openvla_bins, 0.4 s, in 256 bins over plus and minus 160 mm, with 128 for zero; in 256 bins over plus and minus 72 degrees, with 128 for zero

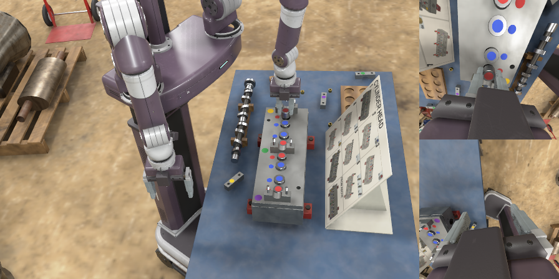R -104 144 1262, 12 71 69, -99 5 13, 94. L 258 -101 1559, 12 71 69, -97 -5 22, 28. Base. Camera 1196, -12 -71 -69

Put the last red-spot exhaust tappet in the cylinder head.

128 128 128 128 128 128 255 129 128 129 128 128 128 45 128 128 128
